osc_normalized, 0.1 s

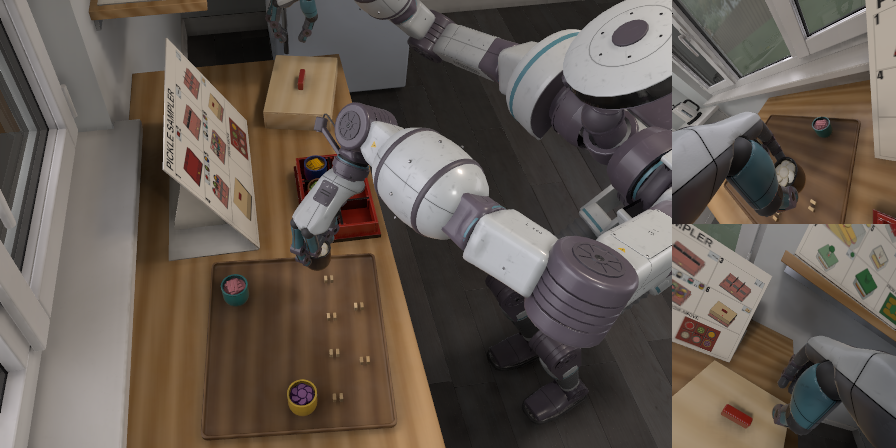R 541 -670 169, 6 -3 -100, 88 -48 6, 27, tips 22 34 153, 30 82 155, 6 82 154. L 744 -47 136, 1 0 -100, -88 -48 -1, 28, tips 22 -24 153, 22 -90 154, 9 -55 78. Base. Camera 1027 670 1102, -27 -59 -76, -91 41 0

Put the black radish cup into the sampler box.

[0.000, 0.000, 0.000, 0.000, 0.000, 0.000, 0.53, 0.000, 0.000, 0.000, 0.000, 0.000, 0.000, 0.000, 0.000, 0.000, -0.105, -0.092, -0.003, 0.000, 0.000, 0.000, 0.79, 0.000, 0.000, 0.000, 0.000, 0.000, 0.000, 0.000, 0.000, 0.000, 0.000, 0.000, 0.000]
